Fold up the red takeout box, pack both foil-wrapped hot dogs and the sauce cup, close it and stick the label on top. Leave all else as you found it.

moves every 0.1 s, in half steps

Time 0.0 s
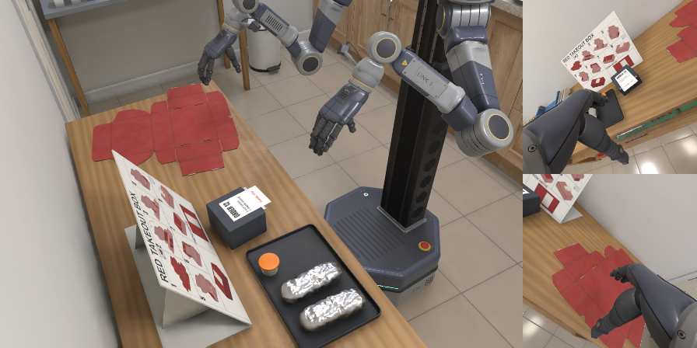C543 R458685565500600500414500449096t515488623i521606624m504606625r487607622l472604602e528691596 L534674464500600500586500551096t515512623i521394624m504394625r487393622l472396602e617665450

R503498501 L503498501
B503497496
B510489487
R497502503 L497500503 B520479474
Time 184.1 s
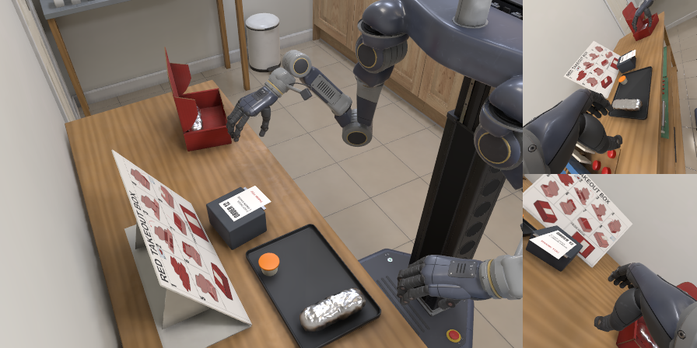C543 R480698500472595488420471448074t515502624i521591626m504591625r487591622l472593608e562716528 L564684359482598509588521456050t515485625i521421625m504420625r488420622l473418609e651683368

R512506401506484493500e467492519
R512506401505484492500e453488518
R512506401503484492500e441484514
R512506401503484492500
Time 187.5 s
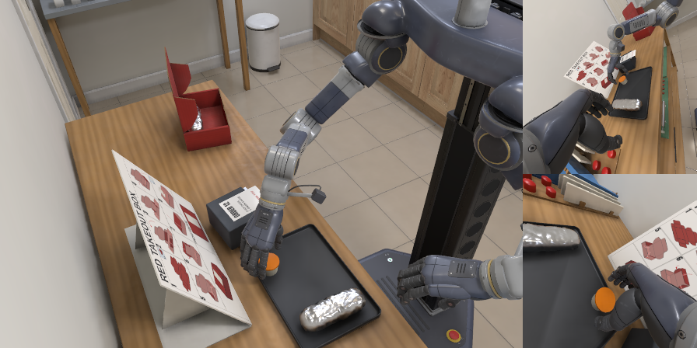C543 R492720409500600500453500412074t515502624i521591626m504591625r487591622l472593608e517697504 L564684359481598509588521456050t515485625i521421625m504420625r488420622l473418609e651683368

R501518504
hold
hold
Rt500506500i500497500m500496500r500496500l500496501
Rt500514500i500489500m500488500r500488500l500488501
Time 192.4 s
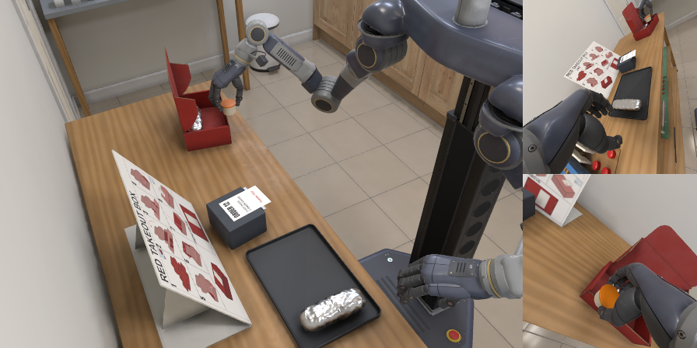C543 R461700546498600498407498463038t516520624i521574626m503573625r487567622l472569609e541700554 L564684360481598509588521456050t515485625i521421625m504420625r488420622l473418609e651683368

R428514519504512499500
R436512494503508497500
R463506488502504499500
hold
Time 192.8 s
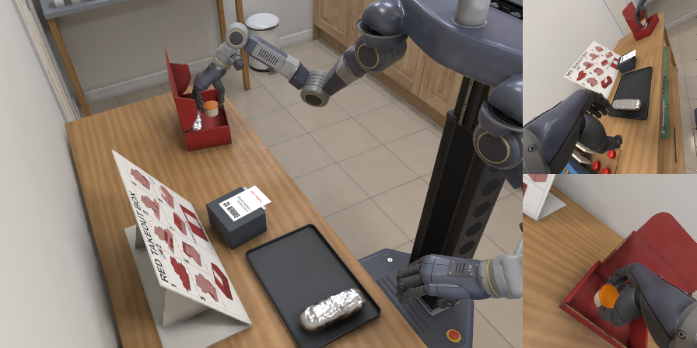C543 R448702548501600500405500469038t516520624i521574626m503573625r487567622l472569609e534695554 L564684360482598509588521456050t515485625i521421625m504420625r488420622l473418609e651683368

R503500497t499513498
hold
hold
hold
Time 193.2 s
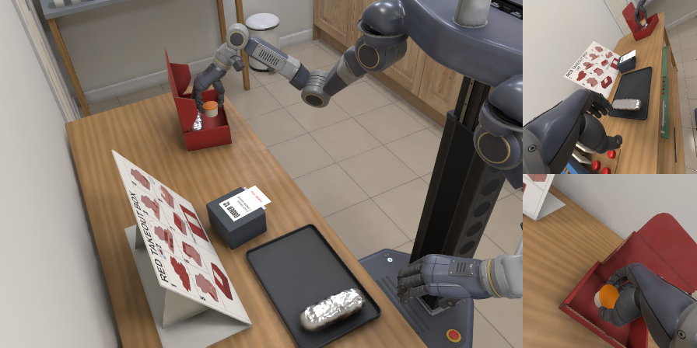C543 R448703547500600500405500469039t515520624i521574626m503573625r487567622l472569609e534696554 L564684360481598509588521456050t515485625i521421625m504420625r488420622l473418609e651683368

R501498497
R503498497
hold
R502498499
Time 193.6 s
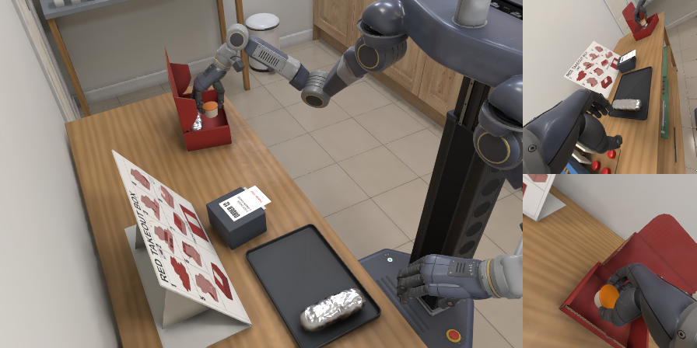C543 R448702547500600500405500469039t515520624i521574626m503573625r487567622l472569609e534696554 L564684360482598509588521456050t515485625i521421625m504420625r488420622l473418609e651683368

hold
hold
R501536491504504488500
R500572483506508476500e495504491
R499576481506508481500e500508489
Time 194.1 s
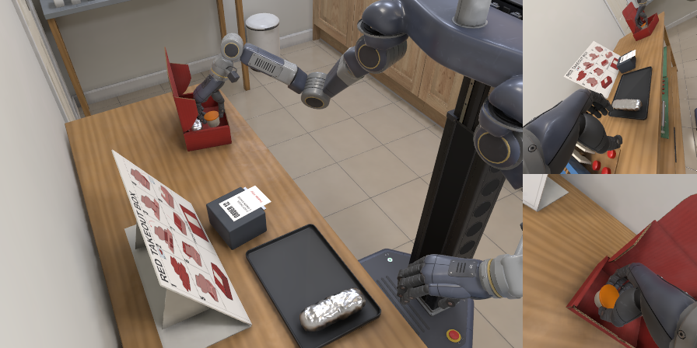C543 R448713544511599503404511473039t515520624i521574626m503573625r487567622l472569609e533697553 L564684360482598509588521456050t515485625i521421625m504420625r488420622l473418609e651683368

R499562487503508490500
R503548490
R503536492500504500500
R501518497
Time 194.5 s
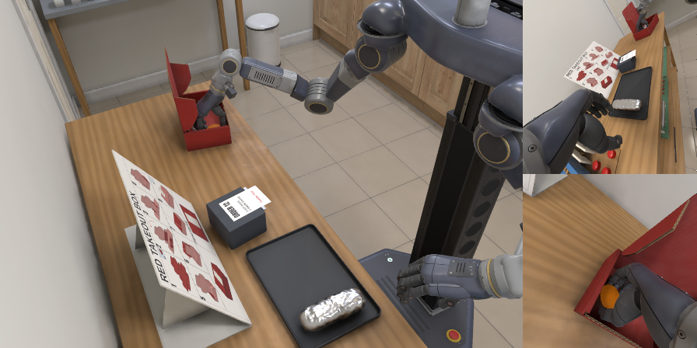C543 R448722542514599503404514476039t515520624i521574626m503573625r487567622l472569609e535700550 L564684360482598509588521456050t515485625i521421625m504420625r488420622l473418609e651683368

R500504500
hold
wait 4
R503498503
Rt502514498
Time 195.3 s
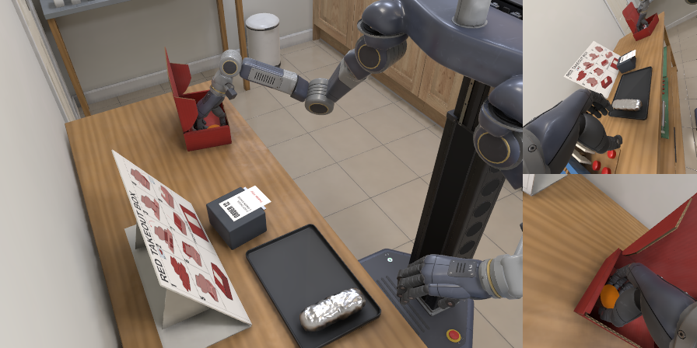C543 R448723543513599503404514476039t515520624i521574626m503573625r487567622l472569609e536700550 L564684360482598509588521456050t515485625i521421625m504420625r488420622l473418609e651683368

hold
hold
Rt500507499i500496499m500497499
Rt499500500i500499500m500500501
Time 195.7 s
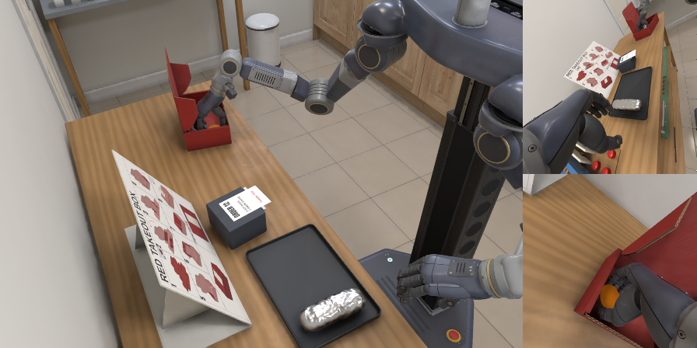C543 R448723543513599503404514476039t516520624i521574626m503574625r487567622l472569609e536700550 L564684360482598509588521456050t515485625i521421625m504420625r488420622l473418609e651683368

Rt499498500i500501500m500502500r500502500l500502500
Rt499497500i500503500m500503500r500503500l500503500
Rt500497500i500504500m500504500r500505500l500505500
Rt500496500i500505500m500505500r500510500l500509500
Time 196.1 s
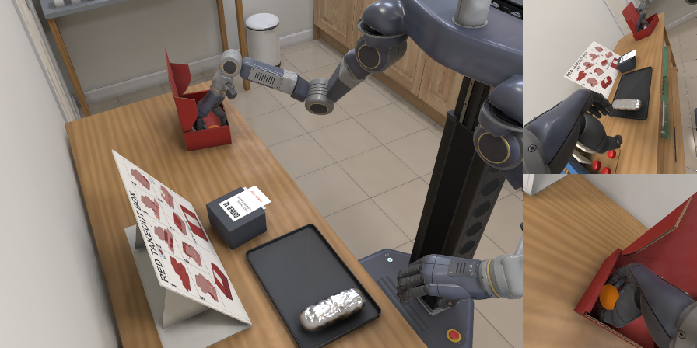C543 R448723543513599503404514476047t515516624i521578626m503577626r487570622l473573609e536700550 L564684360482598509588521456050t515485625i521421625m504420625r488420622l473418609e651683368

Ri500503500r500512500l500510500
Rr500512500
Rm501500500r500506500
hold
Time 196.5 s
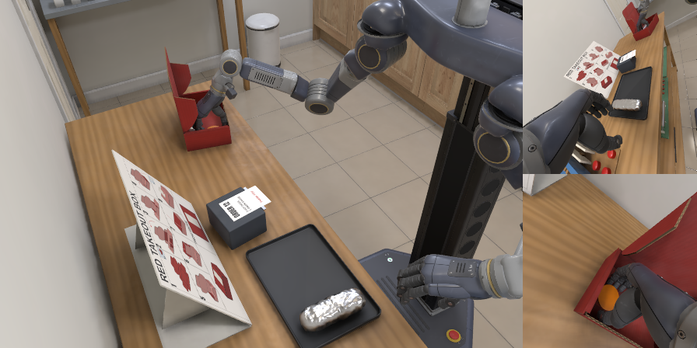C543 R448723543513599503404514476051t515514624i521580626m504580626r487582622l473582609e536700550 L564684360482598509588521456050t515485625i521421625m504420625r488420622l473418609e651683368

R501476502
R498432507t500501500r500499500
R501402513r500498500
R504396518
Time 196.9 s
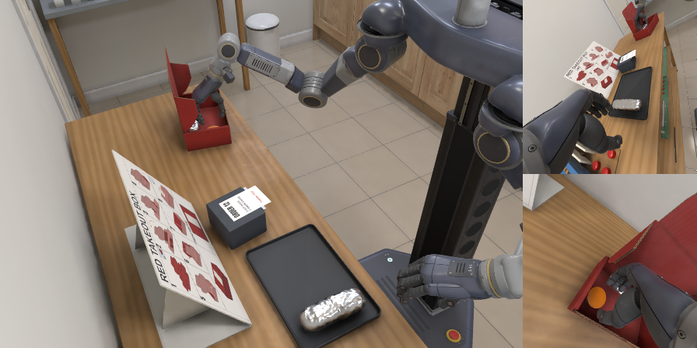C543 R448707545513599503404513477051t515514624i521580626m504580626r488581622l473582609e531695552 L564684360482598509588521456050t515485625i521421625m504420625r488420622l473418609e651683368

R527416522497494503500t500492500i500508500m500508500r500507500l500508500
R570456521496486512500t500490500i500509500m500510500r500509500e543516518
R592486506495478515500e569542506
R588494478495470510500l500503499e557538491
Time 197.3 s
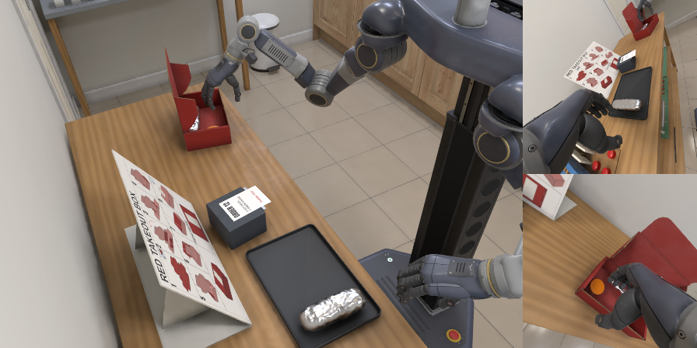C543 R462698547504600501407505464068t515505624i521588626m504589626r487589622l473589609e537697556 L564684360481598509588521456050t515485625i521421625m504420625r488420622l473418609e651683368

R567496447499464503500e527524488
R541498422503462497500e500508489
R525498407505462492500
R519496403505464492500e474486499
